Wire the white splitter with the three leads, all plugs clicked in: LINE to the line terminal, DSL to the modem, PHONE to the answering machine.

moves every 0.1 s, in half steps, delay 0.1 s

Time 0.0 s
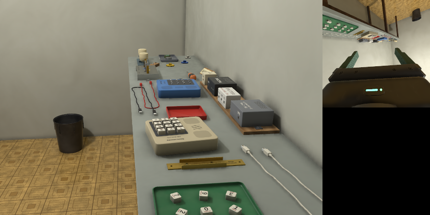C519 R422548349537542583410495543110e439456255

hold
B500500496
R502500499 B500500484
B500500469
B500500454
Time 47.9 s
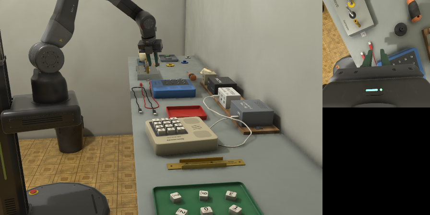C519 R485588657511593534599493488024e418466612

R474548521500470498500
R482540514502480498500
R489528509502488498500
R496512504
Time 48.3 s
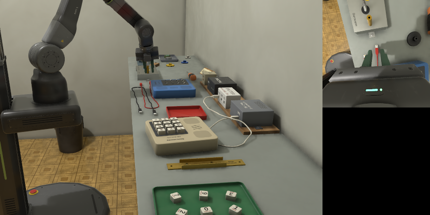C519 R481596660507593536599491505024e423469616

R498504500500498500500
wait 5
R500498498
hold
R498498498
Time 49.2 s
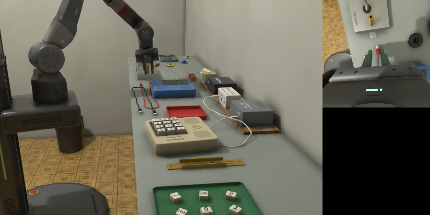C519 R481597661506593536599491506024e423470617

hold
hold
R500506498500502500500
R501514494
R503528490500504500500
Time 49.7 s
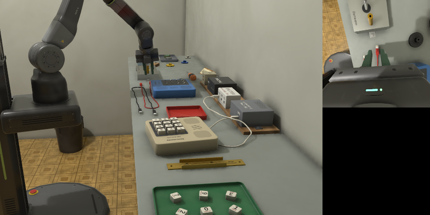C519 R481599660506593536600491505024e424470617

R505538490500506500500
R505540492
R502536496500502500500
R500528498
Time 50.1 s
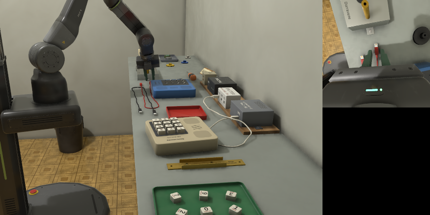C519 R482607659507593536600492502024e429474620

R500518498
hold
hold
R498500500
R498500500500500500476
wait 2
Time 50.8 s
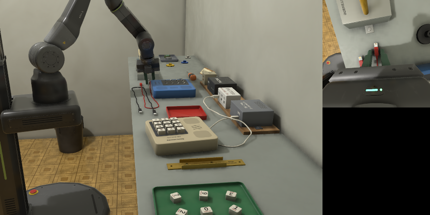C519 R482610659507593536600492502024e431476621

hold
hold
hold
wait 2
R498488500500504500500
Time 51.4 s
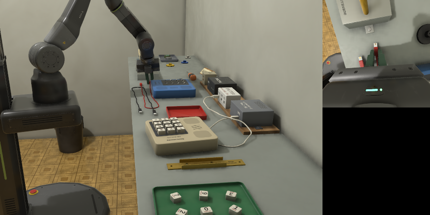C519 R482610659507593536600492502011e431476621

R498474500500508500500
R494452499500512500500
R492432497502518500500
R494412497502526500500
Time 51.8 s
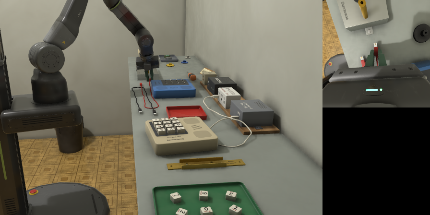C519 R482602659510593535600492495011e424470618

R498402498502532502500
R509406495500534502500
R521416488502536502500
R536432486502536502500
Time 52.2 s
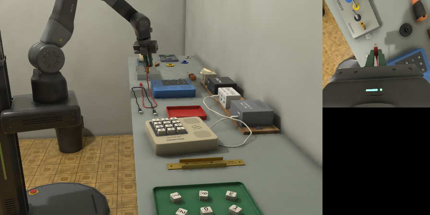C519 R482583658517593533596493471011e412463609

R548446481502538502500
R561462478502538502500
R569474475502536500500
R577486474502536500500
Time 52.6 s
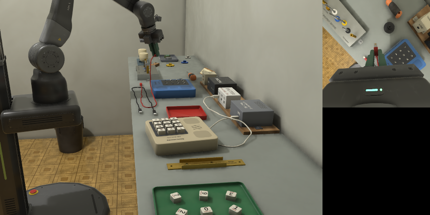C519 R494572654523593529584495446011e413463607

R583492473502538500500
R588496471500538502500
R588496469500536502500
R584502471502536500500
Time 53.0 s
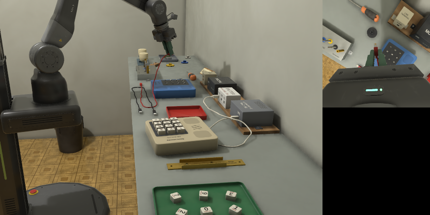C519 R512571648529593522566497425011e423467610

R578512470502536500500
R568524471502536500500
R559538472502538500500
R549554475502538500500
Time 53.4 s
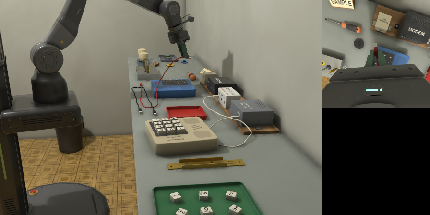C519 R527574643532593516547499412011e431472611

R541564476500536500500
R528568479500530500500
R518564484502526500500
R509548489502518500500
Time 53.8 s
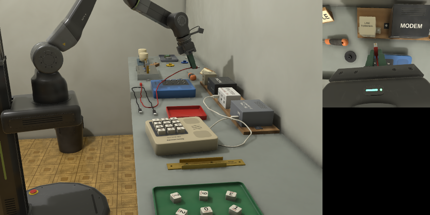C519 R537589638535593507520500402011e444482615

R505528492500512500500
R500510496
hold
hold
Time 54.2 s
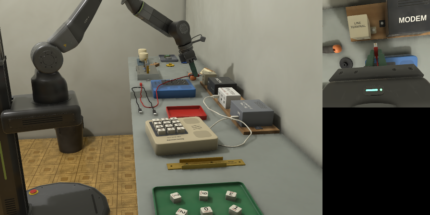C519 R538594636535593504512500401011e446484616

hold
R501502510
R502506522
R504512539500502500500
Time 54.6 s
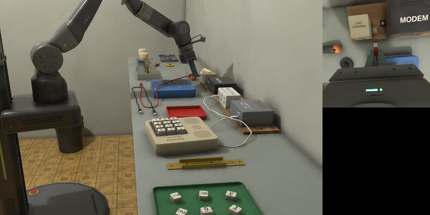C519 R538595639535594504512500401011e446485618

R505516549
R503526543
R503530528
R507524513
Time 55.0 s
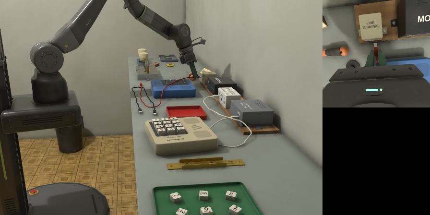C519 R540601647535594504512500401011e449490623

R510512505
R510504501502500500500
R510502499
R510498499
